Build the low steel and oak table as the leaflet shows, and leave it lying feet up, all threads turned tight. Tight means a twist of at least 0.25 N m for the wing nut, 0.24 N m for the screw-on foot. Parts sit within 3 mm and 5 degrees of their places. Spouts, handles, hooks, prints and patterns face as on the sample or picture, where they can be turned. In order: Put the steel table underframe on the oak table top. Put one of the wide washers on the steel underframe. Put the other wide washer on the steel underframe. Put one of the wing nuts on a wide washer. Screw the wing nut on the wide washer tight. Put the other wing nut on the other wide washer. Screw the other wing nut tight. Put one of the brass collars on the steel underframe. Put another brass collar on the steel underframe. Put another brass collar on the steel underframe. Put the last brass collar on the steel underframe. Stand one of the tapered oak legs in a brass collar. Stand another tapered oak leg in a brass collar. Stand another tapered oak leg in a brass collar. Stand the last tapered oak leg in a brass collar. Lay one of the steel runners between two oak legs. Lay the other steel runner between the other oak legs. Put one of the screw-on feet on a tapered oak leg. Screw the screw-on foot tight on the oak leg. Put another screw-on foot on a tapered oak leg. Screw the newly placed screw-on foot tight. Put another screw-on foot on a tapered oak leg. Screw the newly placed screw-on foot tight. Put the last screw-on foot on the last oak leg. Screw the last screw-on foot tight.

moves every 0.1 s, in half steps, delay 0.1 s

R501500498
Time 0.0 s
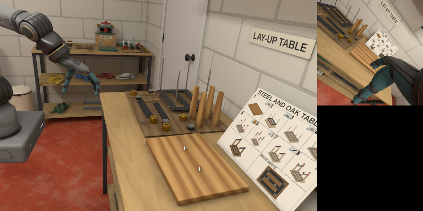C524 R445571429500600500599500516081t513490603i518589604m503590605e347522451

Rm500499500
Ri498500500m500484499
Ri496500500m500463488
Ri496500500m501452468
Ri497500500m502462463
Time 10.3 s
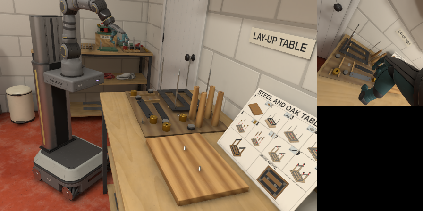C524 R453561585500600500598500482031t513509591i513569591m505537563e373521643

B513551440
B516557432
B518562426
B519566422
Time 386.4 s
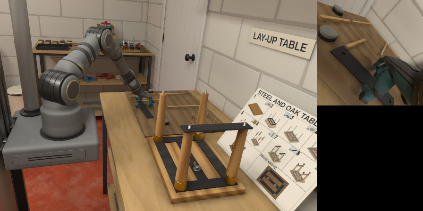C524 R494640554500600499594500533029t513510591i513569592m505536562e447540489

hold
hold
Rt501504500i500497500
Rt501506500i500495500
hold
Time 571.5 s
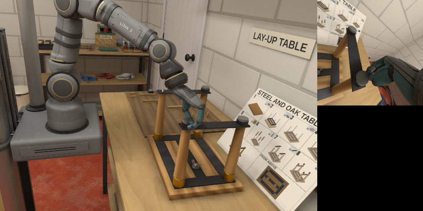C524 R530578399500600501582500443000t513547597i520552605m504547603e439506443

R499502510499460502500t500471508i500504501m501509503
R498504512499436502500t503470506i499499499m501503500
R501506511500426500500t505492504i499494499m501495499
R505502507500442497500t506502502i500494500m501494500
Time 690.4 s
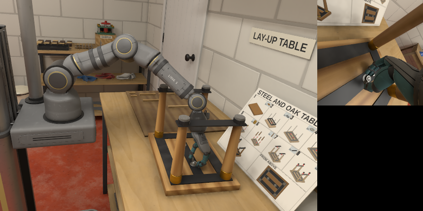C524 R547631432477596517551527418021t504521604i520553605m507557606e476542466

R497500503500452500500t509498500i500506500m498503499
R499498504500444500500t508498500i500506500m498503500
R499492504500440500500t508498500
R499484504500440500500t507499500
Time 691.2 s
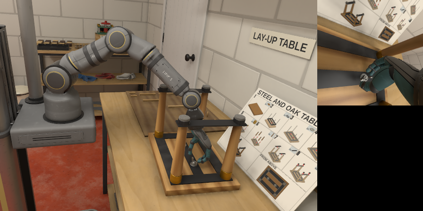C524 R546625432471596503586527456029t515518604i520560605m505560605e471533459

hold
hold
hold
R500498500
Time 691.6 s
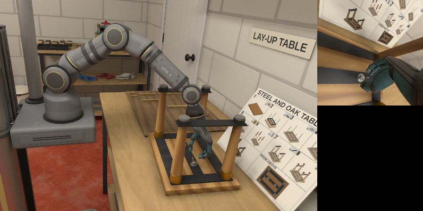C524 R546622432471596502586527458028t513519604i520560605m505560605e470532459

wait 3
R499496507503484500500t499504500i500495500m500495500
R497494513503470500500
R496492517504458498500m500495500
R496492520504452498500t500499500i500499500m500499500
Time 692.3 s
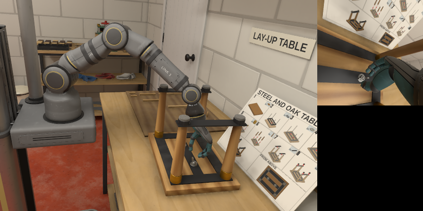C524 R545622433471596501590528466021t513522604i520556605m505556605e469530457

R495492522504452498500t501507499i500496499m500496499
R495492522504450498500t500501500i500499500m500499500
R493492523504450501500t501504499i500498499m500497499
R493492523504450501500t501511497i499494499m500494498
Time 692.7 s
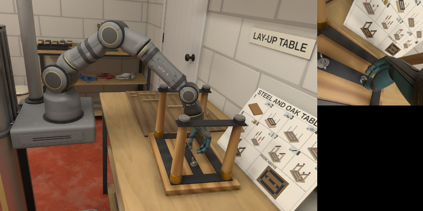C524 R545621436472596495596527491015t513525604i520553605m505553605e466528452

R495492522504452501500t500499501i500501501m500501501
R495492522506452500500m500503501
R493494520504452501500i501504501
R495494522504450501500m500502500
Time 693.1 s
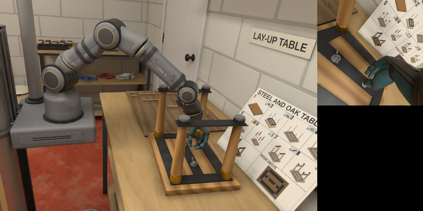C524 R544620440474596490594528517014t513526604i520553606m505553605e465528447

R495496522504450501500
R495496522504450501500
R493498520504452501500
R493498520504452501500
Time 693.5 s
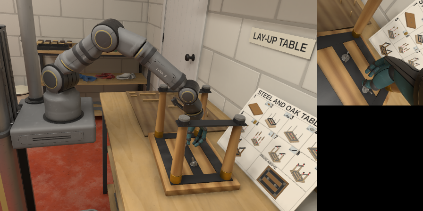C524 R543619443477596485586528543017t513525605i520554605m505554605e464529443

R493498520505452504500
R493498523505450504500
R493500523505450504500
R495500522503452503500
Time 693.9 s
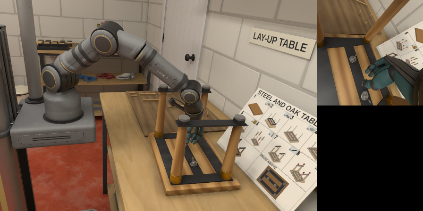C524 R542619446480596481571528564017t513525605i520554605m505554605e465531440

R493500520503452503500
R495500522503452503500
R493502520502450504500
R493504520502450504500
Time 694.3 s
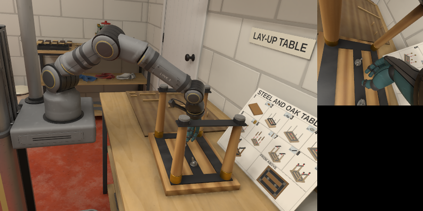C524 R541619449484596478552527581017t513525605i520554605m505554605e467534439

R493504520502452504500
R495504522502452504500
R492506522502452504500
R493506523502450504500
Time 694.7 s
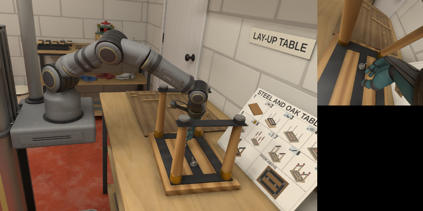C524 R540620453488596475528528592017t513525605i520554605m505554605e469538439

R492506522500450506500
R493506520499450504500
R493506520499452504500
R495506522500452503500
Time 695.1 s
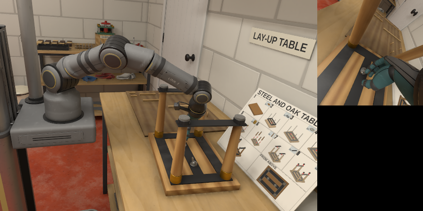C524 R539621456493596472501528596017t513525605i520554605m505554605e472542440

R493508520499452504500
R493508520499450504500
R493508520499450504500
R493508520499454504500
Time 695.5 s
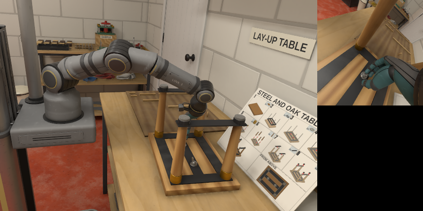C524 R538622459499596471475528593017t513525605i520554605m505554605e475545443

R494506516500466503500
hold
hold
R500500500
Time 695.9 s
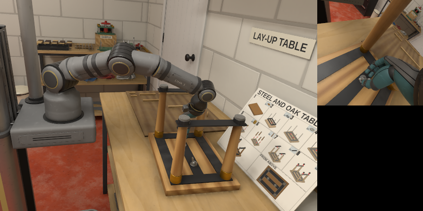C524 R537623462503596471459528587017t513525605i520554605m505554605e476547445

hold
hold
hold
R500510500
R500520500
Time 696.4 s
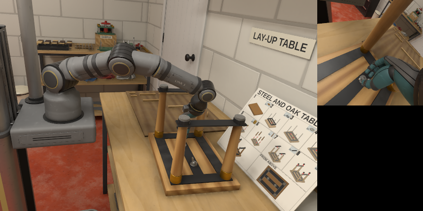C524 R538623462503596471459527587017t513525605i520554605m505554605e476547445

R500528500
R502532501
R502530501
R502528501500504500500
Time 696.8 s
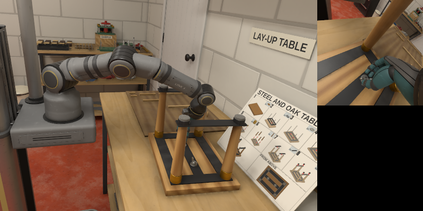C524 R538628462503596471459527587017t513525605i520554605m505554605e477549445

R502520501500520500500
R502510501500538500500
R500504503500552500500
R502500501500560500500
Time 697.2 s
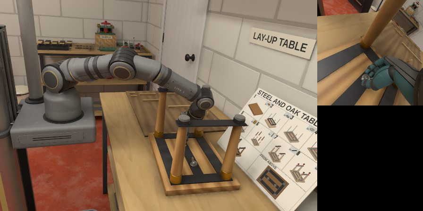C524 R538630462498596471472528592017t513524605i520554605m505554605e477549444

R502498501500564500500
R502500501500564500500
R502500501500564500500
R502500501500564500500t502502499
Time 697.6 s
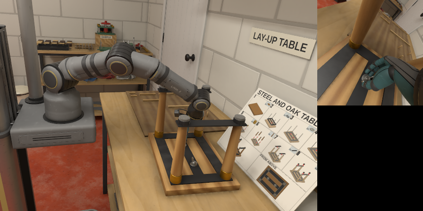C524 R538630462488596473505528596020t509522605i520554605m506555605e475545442

R502500501500566500500t504503499m500498500
R504500501500562500500t507504499
R503500500500546500500t510505500m499497500
Rt513506500
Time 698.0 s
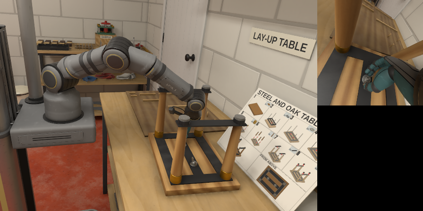C524 R537630463480596478535528590021t503522604i520554605m508556606e472541442

Rt516506500m497496499
Rt518507500m497495499
R503500500498504499500t520507500
Rt521508499m496494498
Rt523508499
R503500500498506499500t525509498m496493497
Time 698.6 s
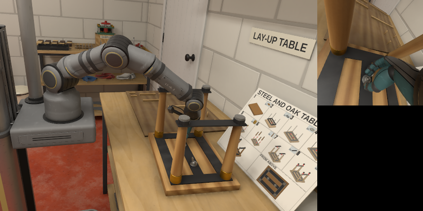C524 R537630463479596479538528588021t503522604i520554605m507557606e472540442

R504500498498520499500t527510498
R504500498498532499500t528511497m497492497e490486497
R504500498498532499500t529511497m496492497
Rt530512496m496491496
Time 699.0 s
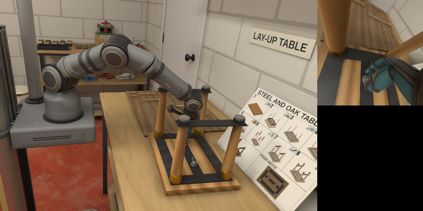C524 R537630463477595481546528584021t502522604i520554605m508557606e472540442

Rt531513496
Rt531513496
Rt532514496m495489496
Rt533514495m495489495
R503500500497506497500t533512495i500502500m495491495
R503500500497490497500t532509496i500505500m495494495
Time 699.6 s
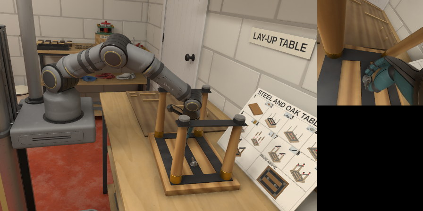C524 R537630463476595482548528583020t501523603i520554605m507557606e471540441

R503500500498470496500m494495495
R501500498500450497500t532508496
R501498498500438497500m494495497
R498492499498432499500
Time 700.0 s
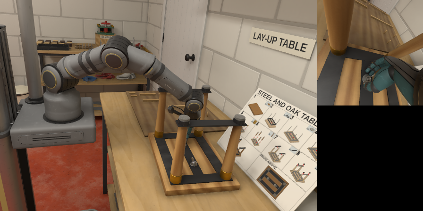C524 R538631463480596478531527591023t510523603i520559606m504558604e473543441

R497482500498430499500t524507496
R497466500498436499500m498496499
R497450500500446497500t518506496m499497499
R498450499498464499500t500499501m501497499
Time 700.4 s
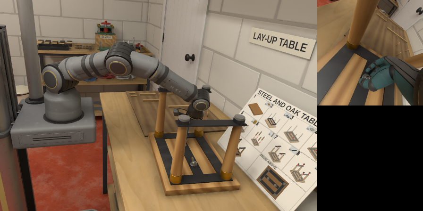C524 R538628462490596472496527596018t532527601i520559606m500556603e475545442

R500462497500480500500t486492504m501500500
R500478500t483491505m503503502
Rm504505503
Rt490497501
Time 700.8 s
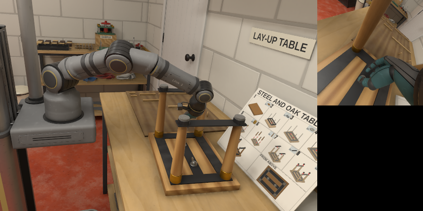C524 R538622462494596471484528595024t520521604i520559606m502556604e474544443

hold
Rm501501500
hold
hold
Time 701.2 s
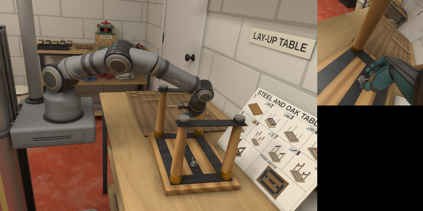C524 R538622462494596471484528595028t513519605i520559606m505559605e474544443

R502486491500504500500t500496500i500505500m500504500
R504468483501508498500t500494500i500506500m500506500
R510444469504516498500
R514424459504522498500t500499500i500501500m500501500
R516404450504528498500t500495500i500504500m500504500
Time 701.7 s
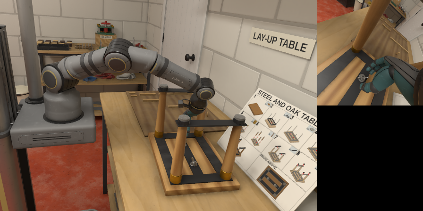C524 R539617459493596473489527596038t513514605i520565606m505565605e473542441

R515388448505534497500t500491500i500508500m500508500
R510376457508538496500
R504368467510542495500
R498362477511542493500
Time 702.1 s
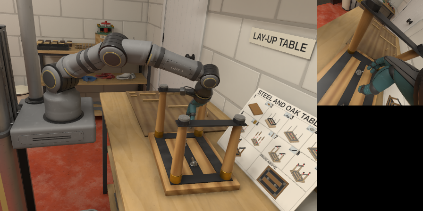C524 R541600452490597477507524597052t513507605i520572606m505572606e468536439

R493360486511544493500
R485364490511544491500
R475368492511544491500
R460376495511544491500
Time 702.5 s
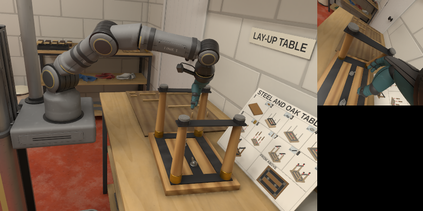C524 R540578450490598485531517594055t513505605i520573606m505573605e460526439

R444384495512544489500
R426394498512544489500
R413404498513544488500
R412418499512542489500
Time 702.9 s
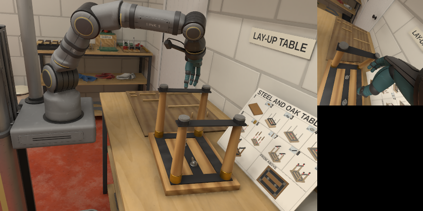C524 R531560449494600493553509584055t513505605i520573606m505573605e443513443

R419430500509536489500
R438446500506528492500
R455462501505520494500
R474478499
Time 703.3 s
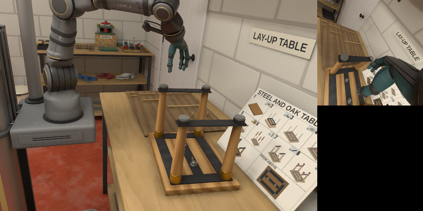C524 R519549449499600499569501573055t513505605i520573606m505573605e429507455

R487488500501506498500
hold
hold
hold
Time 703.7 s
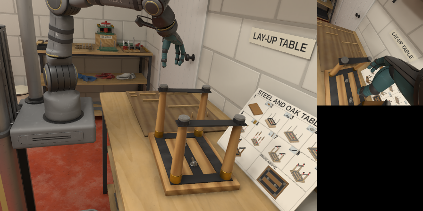C524 R516547449500600500571500570055t513505605i520573606m505573605e427506457

hold
hold
hold
hold
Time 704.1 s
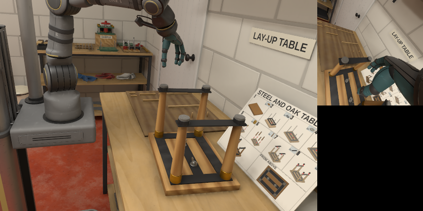C524 R516547449500600500571500570055t513505605i520573606m505573605e427506457

hold
hold
hold
hold
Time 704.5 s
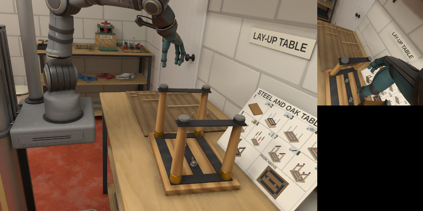C524 R516547449500600500571500570055t513505605i520573606m505573605e427506457

done
